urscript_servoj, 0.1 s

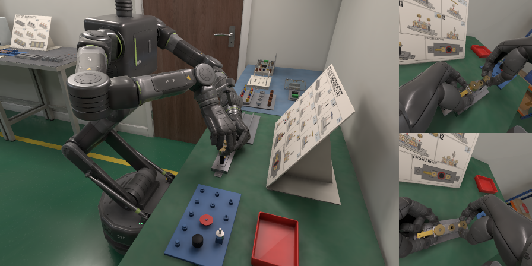R joints 80 59 -80 111 45 -90 91, 509 -326 67, 0 1 -100, 77 -63 0, 12, tips 15 33 124, 24 59 125, 6 61 125, -10 40 60, -21 40 54. L joints 67 -1 -83 60 91 -17 41, 513 -266 34, -32 -82 -47, -93 36 0, 5, tips 15 -32 124, 15 -61 125, 7 -44 65, -10 -42 57, -21 -41 52. Torso joints 253. Base. Camera 628 -962 491, -25 83 -50, 95 30 1
servoj([1.3900, 1.0289, -1.4038, 1.9345, 0.7841, -1.5692, 1.5827]) # right
rq_move(223) # right
set_thumb([0.015, 0.033, 0.124]) # right
set_index([0.024, 0.059, 0.125]) # right
set_middle([0.006, 0.061, 0.125]) # right
set_ring([-0.010, 0.040, 0.060]) # right
set_little([-0.021, 0.040, 0.054]) # right
servoj([1.1622, -0.0220, -1.4508, 1.0555, 1.5933, -0.2906, 0.7134]) # left
rq_move(240) # left
set_thumb([0.015, -0.032, 0.124]) # left
set_index([0.015, -0.061, 0.125]) # left
set_middle([0.007, -0.044, 0.065]) # left
set_ring([-0.010, -0.042, 0.057]) # left
set_little([-0.021, -0.041, 0.052]) # left
set_torso([0.253])
set_base([0.000, 0.000, 0.0000])

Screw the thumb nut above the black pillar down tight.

servoj([1.3857, 0.9244, -1.3851, 1.8565, 0.7946, -1.7876, 1.8337]) # right
rq_move(255) # right
set_thumb([0.015, 0.034, 0.125]) # right
set_index([0.023, 0.058, 0.126]) # right
servoj([1.1626, -0.0227, -1.4489, 1.0543, 1.5975, -0.2941, 0.7077]) # left
rq_move(255) # left
set_thumb([0.016, -0.040, 0.122]) # left
set_index([0.016, -0.055, 0.123]) # left
set_ring([-0.010, -0.043, 0.057]) # left
set_base([0.000, 0.000, -0.0001])
